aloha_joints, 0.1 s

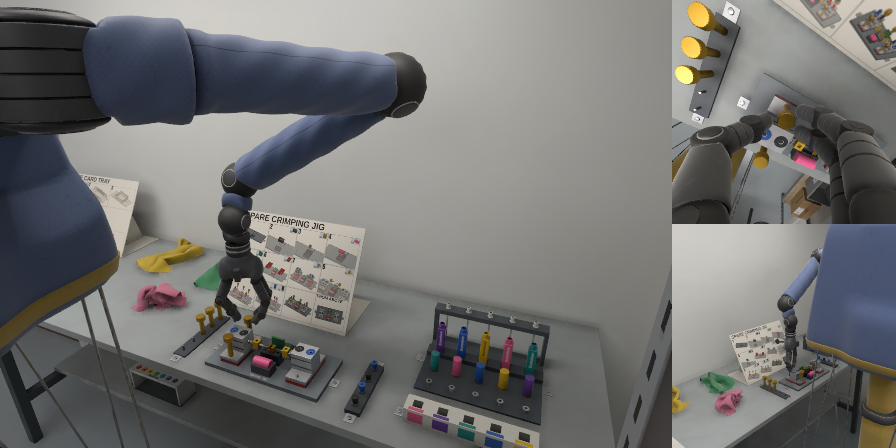R joints 87 33 -127 125 -59 -24 -119, 490 -153 901, 0 -1 -100, 43 -90 1, 28, tips 0 -26 176, 15 24 178, -15 24 178. Torso joints 916. Base. Camera -276 -783 1543, 83 40 -38, 42 -91 -3
[1.516, 0.571, -2.213, 2.189, -1.032, -0.412, -2.069, 0.18, 0.000, -0.026, 0.176, 0.015, 0.024, 0.178, -0.015, 0.024, 0.178, 0.916, 0.000, 0.000, 0.000]

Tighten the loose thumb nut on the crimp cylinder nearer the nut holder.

[1.540, 0.556, -2.248, 2.193, -1.002, -0.410, -2.498, 0.18, 0.000, -0.026, 0.176, 0.015, 0.024, 0.178, -0.015, 0.024, 0.178, 0.916, 0.000, 0.000, 0.000]
